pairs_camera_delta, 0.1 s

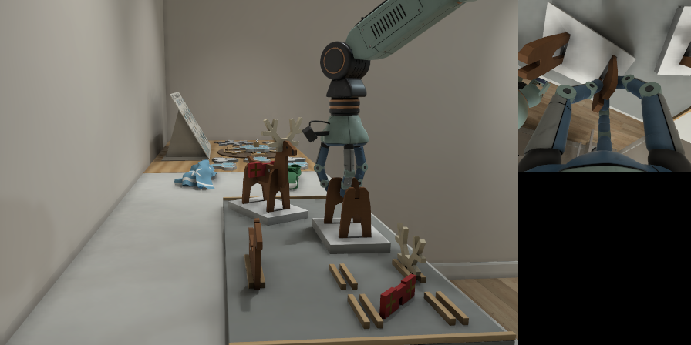R 169 33 986, 1 99 15, -7 -14 99, 20, tips 0 -11 146, 19 9 146, -19 10 146. Camera 322, 0 -98 -19

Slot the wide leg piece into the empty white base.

grip=+7 thumb thumb_x=+0 thumb_y=-4 thumb_z=-1 index index_x=+3 index_y=+2 index_z=-1 middle middle_x=-3 middle_y=+2 middle_z=-1
